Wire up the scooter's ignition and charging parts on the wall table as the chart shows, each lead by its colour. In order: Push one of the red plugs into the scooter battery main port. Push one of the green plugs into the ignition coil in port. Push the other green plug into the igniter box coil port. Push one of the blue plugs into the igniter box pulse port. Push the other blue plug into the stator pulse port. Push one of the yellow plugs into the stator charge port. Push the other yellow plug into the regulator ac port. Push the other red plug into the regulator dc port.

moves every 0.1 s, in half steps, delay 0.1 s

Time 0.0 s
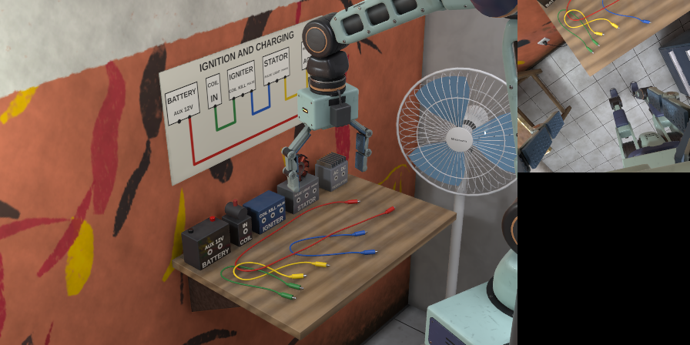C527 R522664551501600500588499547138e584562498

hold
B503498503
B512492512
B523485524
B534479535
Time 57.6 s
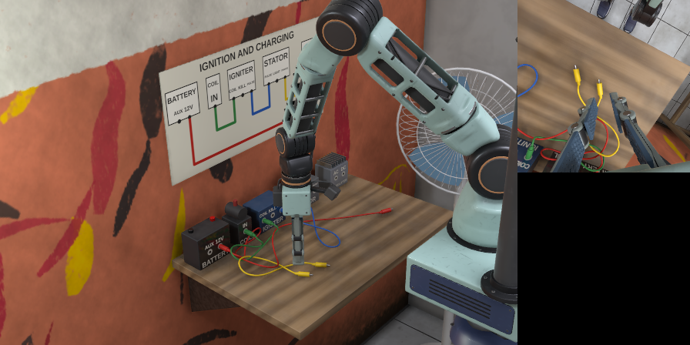C527 R508732592501600500493500400026e530588550

R507510508500524500500
R507526508500522500500
R505540506500516500500
R502546504500510500500
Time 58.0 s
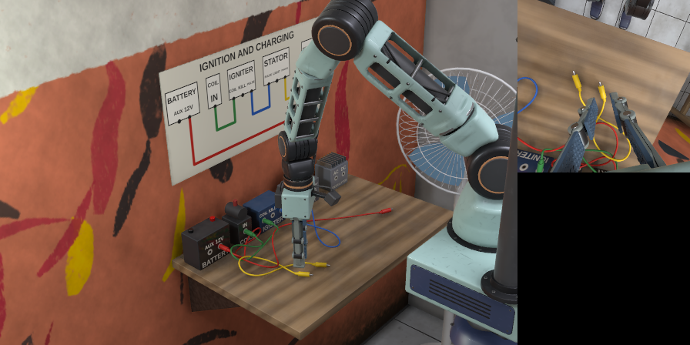C527 R510736593501600500479500402026e529590551

R500544500
R500530500
R500516500500498500474
R500506500
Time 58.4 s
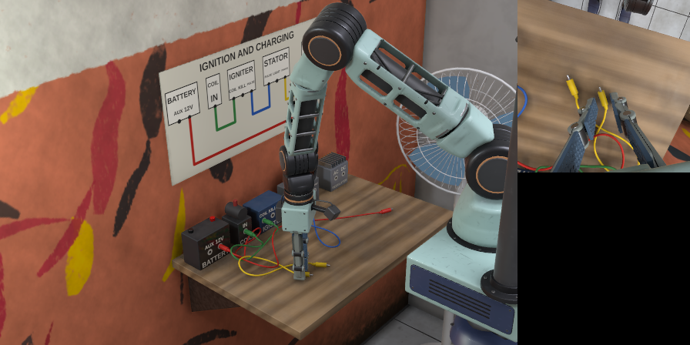C527 R510744594501600500476500403026e525596555

hold
R500502500
hold
hold
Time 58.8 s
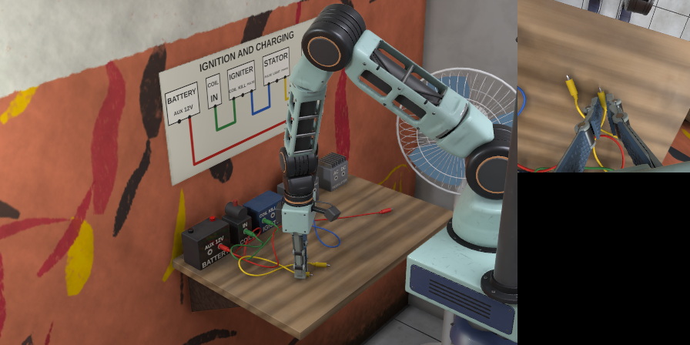C527 R510745594501600500476500403010e524597556

R500496500
R500486500
R502468501
R502454504500494500500
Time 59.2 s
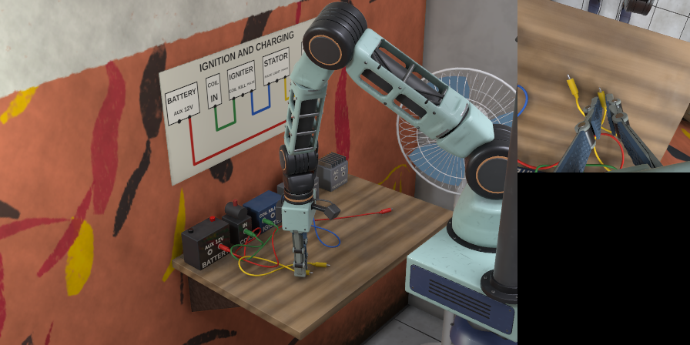C527 R510743594501600500476500403010e525596555

R507450518500480500500
R513454532500462500500
R525472554500440500500
R531488571500420500500
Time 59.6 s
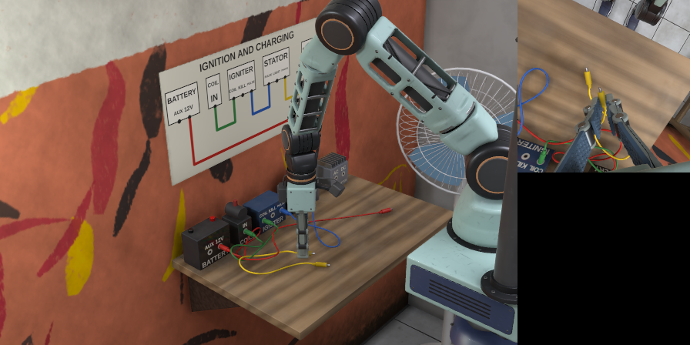C527 R512732599500600500498500400010e531589554

R536496585500408500500
R538498592500404500500
R541500594500404500500
R541500594500402500500
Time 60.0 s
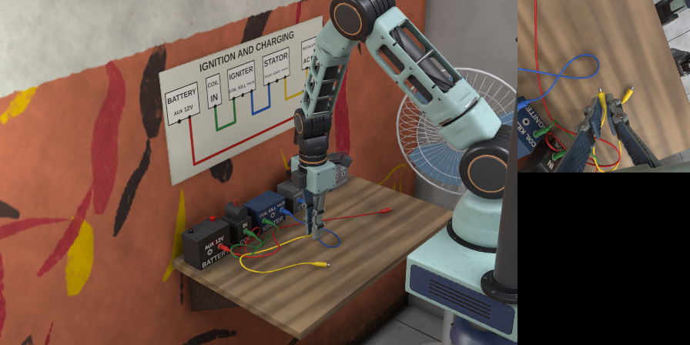C527 R520732618501600500563499422010e538588571

R540500593502402501500
R541502594502400501500
R540504593500402500500
R541508594500402500500
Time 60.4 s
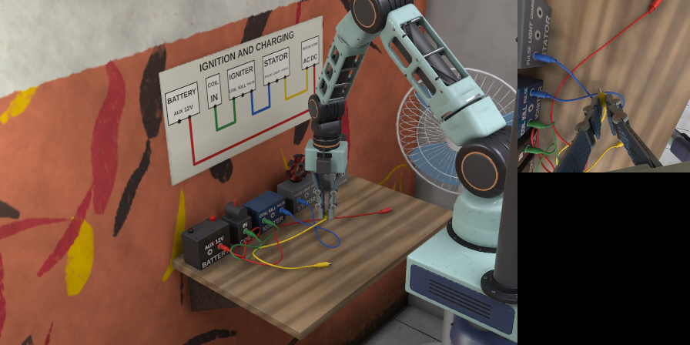C527 R529732638500600500599500485010e550591588

R540514590502404501500
R537518583502408501500
R531518569501422498500
R521516551501440498500
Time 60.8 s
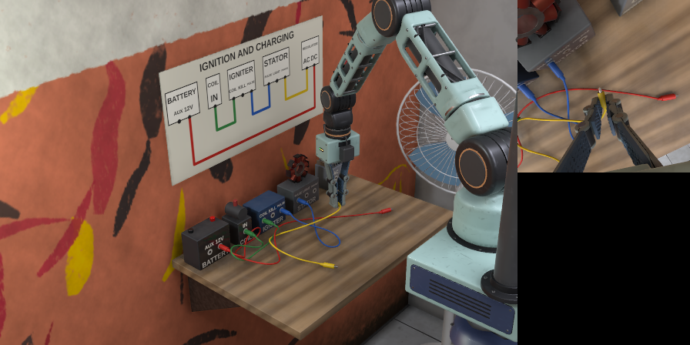C527 R537735657500600499585500553010e562599603

R513512530502462501500
R506506512502482501500
R504502505
R499500502501498498500
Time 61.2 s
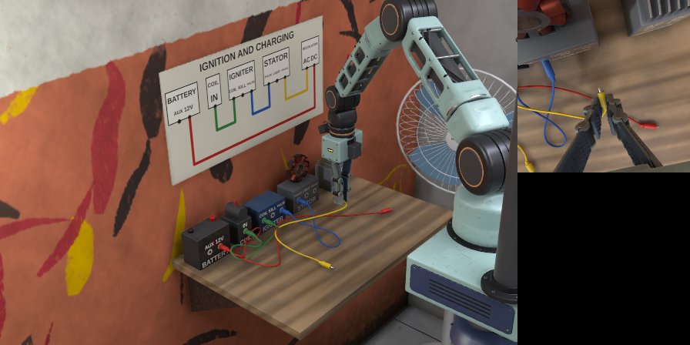C527 R540737663500600499570500572010e567604608

hold
hold
hold
R498498503
R492498507
